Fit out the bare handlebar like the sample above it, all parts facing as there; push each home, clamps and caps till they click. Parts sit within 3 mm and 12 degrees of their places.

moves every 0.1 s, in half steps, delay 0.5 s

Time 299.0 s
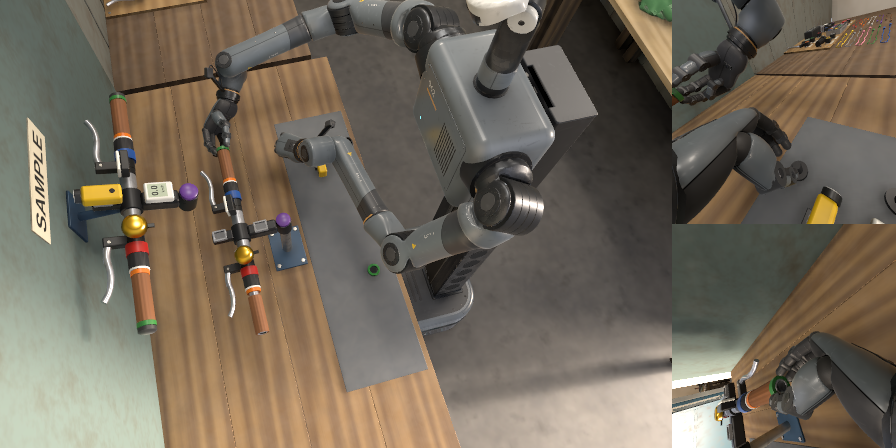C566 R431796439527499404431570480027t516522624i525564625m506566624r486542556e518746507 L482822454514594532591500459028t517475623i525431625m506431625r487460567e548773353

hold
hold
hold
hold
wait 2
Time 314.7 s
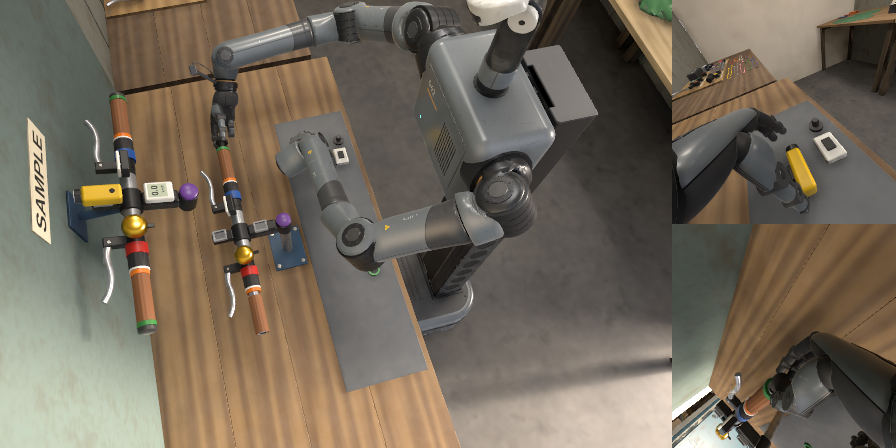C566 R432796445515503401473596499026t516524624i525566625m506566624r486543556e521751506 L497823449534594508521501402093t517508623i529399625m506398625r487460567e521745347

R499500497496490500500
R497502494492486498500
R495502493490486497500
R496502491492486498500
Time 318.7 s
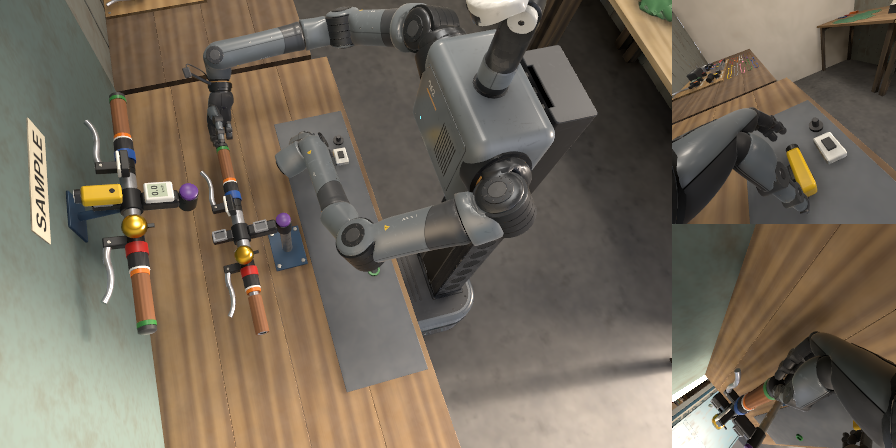C566 R431796444524501403474596494006t517535623i524557624m506559624r487540567e516751501 L497823449534594508521501402093t517508623i529399625m506398625r487460567e521745347

R514498451r500500497 L502496488
R513498452r500500497
R513496457 L502496488
R510496471t500501499i500504500m500504500r500501500
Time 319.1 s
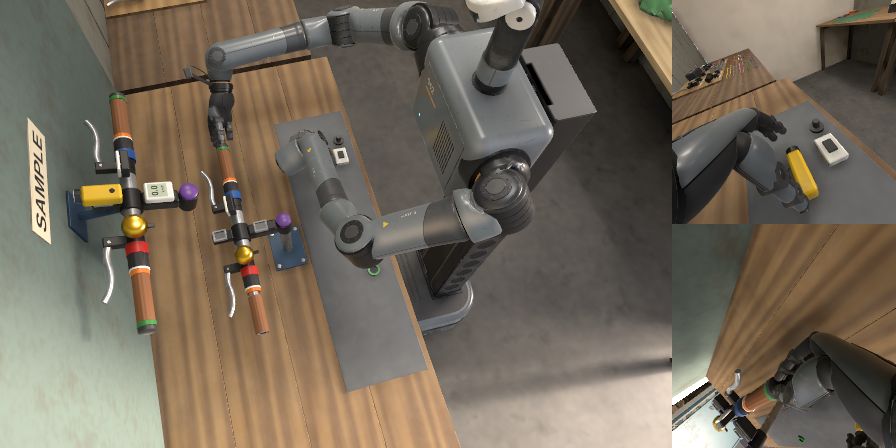C566 R431796444522501402474596495005t517534623i524555624m506557624r487540566e517752502 L497823450534594507521500402093t517508623i529399625m506398625r487460567e521745347

R506496485t500493500i501512501m500511501r500500503
R503498495t500487500i502517501m500516501r500500505
R500498504t500486500i502517501m500515501
R499500506t500491500i502518501m500514501 L502500501
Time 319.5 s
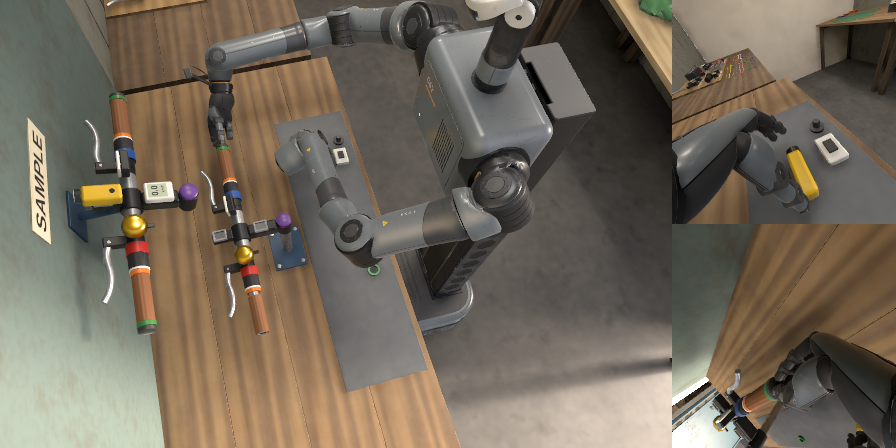C566 R431796444522500402474596495005t517534623i524555624m506556624r487540562e517752502 L497823450534594507521500402093t517508623i529399625m506398625r487460567e521745347

R498500508i501506500m500504500 L500502504
R501500510i500501500 L502500505
R502500508500502500500i500498500m500498500 L502500504500502500500
Ri500498500
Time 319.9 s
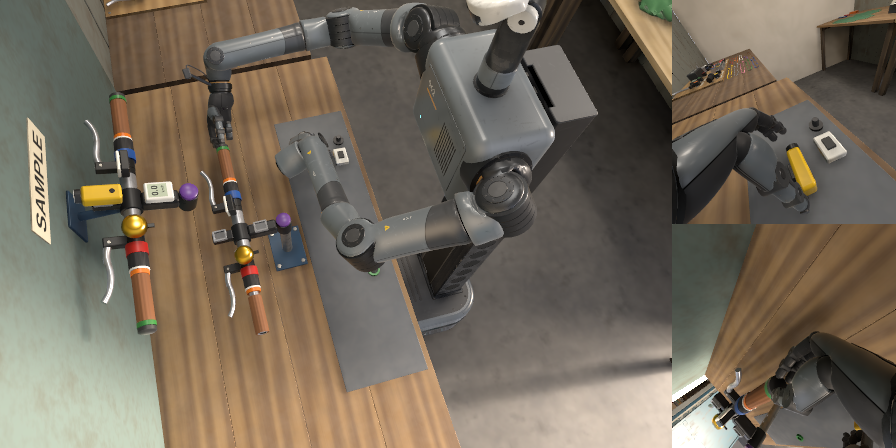C566 R431796443524501403474596494023t517527623i525565624m506567624r487540565e516751501 L497823448534594508521501402093t517508623i529399625m506398625r487460567e521745346

hold
hold
R499500497
R499500497500498500500 L499502497
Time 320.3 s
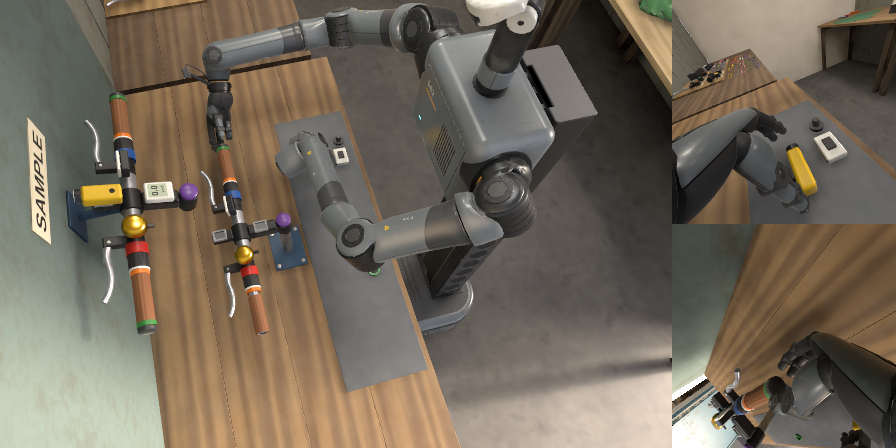C566 R431796445524501403474596494038t517520623i526575624m506574624r487540566e515751501 L497823449534594508521501402093t517508623i529399625m506398625r487460567e521745346

L503508499
L507518499
L511528501
L512532502500502500500
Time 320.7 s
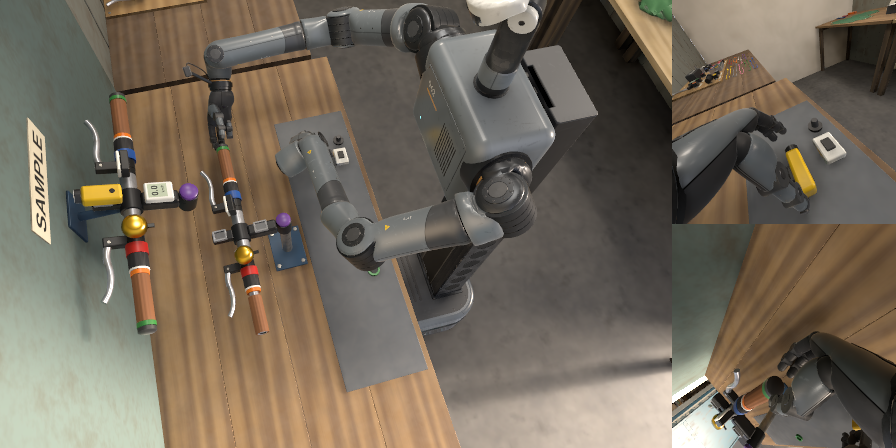C566 R431796445523501403474596495037t517520623i526573624m506573624r487540566e516751501 L497823449534594508520501402093t517508623i529399625m506398625r487460567e521745347

R501500498 L511530501
L507522499
L505514498
L503506499t500495500i499506500m500504500
